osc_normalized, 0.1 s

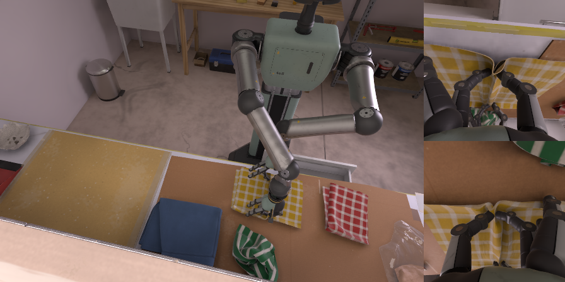R 654 -2 869, 7 -1 -100, 0 -100 1, 0, tips 0 -9 141, 23 88 140, 0 8 141, -23 88 140. L 472 -4 869, 28 1 -96, 0 100 1, 7, tips 0 12 145, 23 -102 129, 0 -12 147, -23 -102 130. Base. Camera 1144 -155 1979, -60 -12 -79, -21 98 1

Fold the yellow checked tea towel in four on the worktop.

[0.000, 0.000, 0.000, 0.000, 0.000, 0.000, 1.00, 0.000, 0.000, 0.000, 0.000, -0.017, 0.005, 0.000, -0.011, -0.006, 0.000, -0.025, 0.012, 0.000, 0.000, 0.000, 0.000, 0.000, 0.000, 1.00, 0.000, -0.010, 0.003, 0.000, 0.000, 0.000, 0.000, -0.011, 0.003, 0.000, 0.000, 0.000, 0.000, 0.000, 0.000]
